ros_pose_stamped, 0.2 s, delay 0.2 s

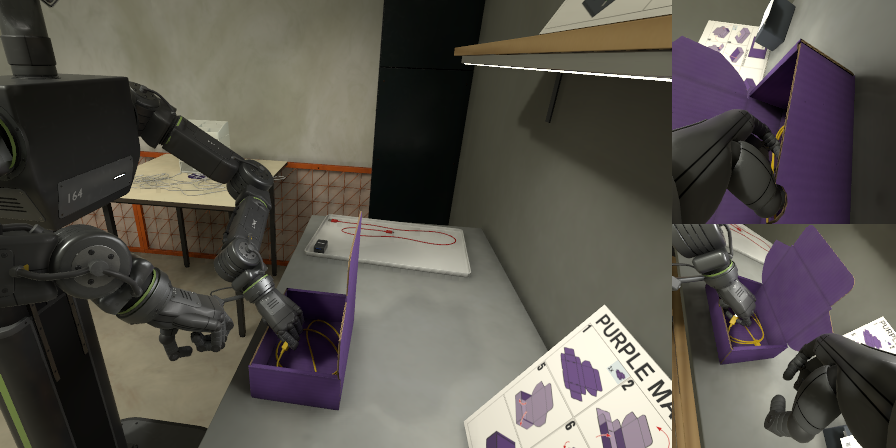R 415 -238 1019, 0 1 -100, 78 63 1, 10, tips 14 23 91, 15 56 91, 5 36 62, -8 34 56, -18 33 50. L 486 -25 858, 32 18 -93, -71 69 -11, 4, tips 16 -27 90, 15 -48 91, 5 -38 53, -8 -36 47, -19 -35 42. Base. Camera 636 -617 1392, -10 91 -40, 99 13 3
right_pose: {position: {x: 0.4153, y: -0.2381, z: 1.0187}, orientation: {x: -0.432, y: -0.902, z: -0.003, w: 0.000}}
right_gripper: {position: 0.0101}
right_thumb: {thumb_x: 0.0142, thumb_y: 0.0234, thumb_z: 0.0909}
right_index: {index_x: 0.0146, index_y: 0.0557, index_z: 0.0915}
right_middle: {middle_x: 0.0052, middle_y: 0.0364, middle_z: 0.0621}
right_ring: {ring_x: -0.0083, ring_y: 0.0336, ring_z: 0.0557}
right_little: {little_x: -0.0181, little_y: 0.0326, little_z: 0.0503}
left_pose: {position: {x: 0.4863, y: -0.0251, z: 0.8581}, orientation: {x: -0.392, y: 0.901, z: 0.021, w: 0.186}}
left_gripper: {position: 0.0036}
left_thumb: {thumb_x: 0.0159, thumb_y: -0.0268, thumb_z: 0.0903}
left_index: {index_x: 0.0154, index_y: -0.0481, index_z: 0.0909}
left_middle: {middle_x: 0.0053, middle_y: -0.0377, middle_z: 0.0527}
left_ring: {ring_x: -0.0083, ring_y: -0.0362, ring_z: 0.0469}
left_little: {little_x: -0.0187, little_y: -0.0354, little_z: 0.0424}
base: {forward: 0.0000, left: 0.0000, turn_left: 0.000}

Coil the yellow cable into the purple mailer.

right_pose: {position: {x: 0.4153, y: -0.2383, z: 1.0187}, orientation: {x: -0.432, y: -0.902, z: -0.003, w: 0.000}}
right_gripper: {position: 0.0102}
right_thumb: {thumb_x: 0.0142, thumb_y: 0.0235, thumb_z: 0.0904}
right_index: {index_x: 0.0139, index_y: 0.0561, index_z: 0.0919}
right_middle: {middle_x: 0.0052, middle_y: 0.0364, middle_z: 0.0623}
right_ring: {ring_x: -0.0091, ring_y: 0.0337, ring_z: 0.0553}
right_little: {little_x: -0.0179, little_y: 0.0325, little_z: 0.0497}
left_pose: {position: {x: 0.4838, y: -0.0156, z: 0.8519}, orientation: {x: -0.435, y: 0.883, z: 0.012, w: 0.173}}
left_gripper: {position: 0.0002}
left_thumb: {thumb_x: 0.0157, thumb_y: -0.0327, thumb_z: 0.0875}
left_index: {index_x: 0.0165, index_y: -0.0428, index_z: 0.0881}
left_middle: {middle_x: 0.0053, middle_y: -0.0378, middle_z: 0.0527}
left_ring: {ring_x: -0.0084, ring_y: -0.0359, ring_z: 0.0468}
left_little: {little_x: -0.0183, little_y: -0.0349, little_z: 0.0428}
base: {forward: -0.0001, left: 0.0000, turn_left: 0.000}
